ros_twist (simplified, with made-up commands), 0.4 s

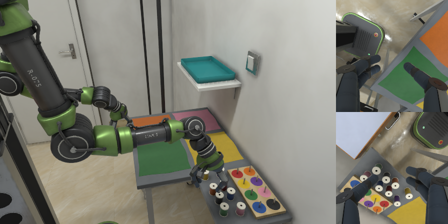R 519 -301 152, 0 0 -100, -62 79 0, 55, tips 0 -36 145, 12 36 146, -12 36 146. L 328 191 132, 0 0 -100, 94 35 0, 46, tips 0 32 146, 12 -31 147, -12 -31 147. Base. Camera 176 -763 777, 34 80 -50, 91 -41 -3

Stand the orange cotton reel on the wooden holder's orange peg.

right_twist: {linear: {x: 0.003, y: 0.003, z: -0.001}, angular: {x: 0.00, y: 0.01, z: 0.00}}
right_gripper: {position: 0.055}
right_thumb: {thumb_x: 0.000, thumb_y: 0.000, thumb_z: 0.000}
right_index: {index_x: 0.000, index_y: 0.000, index_z: 0.000}
right_middle: {middle_x: 0.000, middle_y: 0.000, middle_z: 0.000}
left_twist: {linear: {x: 0.003, y: 0.004, z: -0.002}, angular: {x: -0.01, y: 0.01, z: 0.00}}
left_gripper: {position: 0.047}
left_thumb: {thumb_x: 0.000, thumb_y: 0.000, thumb_z: 0.000}
left_index: {index_x: 0.000, index_y: 0.000, index_z: 0.000}
left_middle: {middle_x: 0.000, middle_y: 0.000, middle_z: 0.000}
cmd_vel: {linear: {x: 0.153, y: 0.151}, angular: {z: 0.001}}
